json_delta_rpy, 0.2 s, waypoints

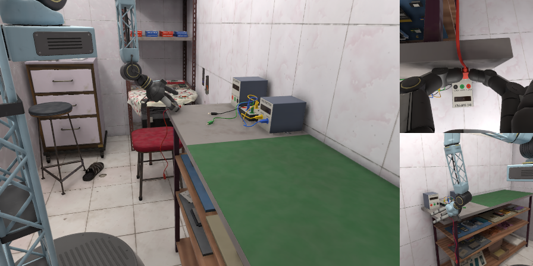R 627 155 859, 71 -27 -65, 43 90 10, 8, tips 0 -18 157, 30 123 158, 0 13 160, -30 124 157. Camera -100 -922 1242, 58 72 -37, 78 -62 2

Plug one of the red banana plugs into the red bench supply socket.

{"arm": {"position": {"x": -0.1, "y": 1.1, "z": -2.0}, "rotation": {"roll": 0.4, "pitch": 0.1, "yaw": 0.0}, "grip": 0.00, "thumb": {"thumb_x": 0.0, "thumb_y": 10.7, "thumb_z": -6.0}, "index": {"index_x": 0.0, "index_y": -7.5, "index_z": 6.0}, "middle": {"middle_x": 0.0, "middle_y": -18.6, "middle_z": -12.0}, "ring": {"ring_x": 0.0, "ring_y": -8.2, "ring_z": 7.2}}}
